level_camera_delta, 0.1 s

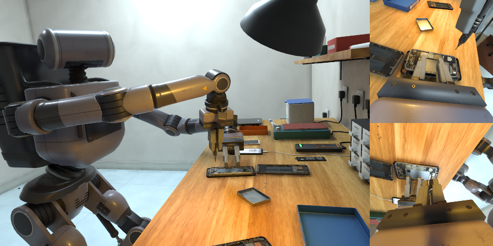R 77 229 810, -6 97 23, -97 -1 -23, 13. L 133 305 853, -11 50 -86, -99 0 12, 28. Camera 339, -2 18 98, 100 9 0

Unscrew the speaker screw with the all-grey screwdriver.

R504519507500500499490 L500500500
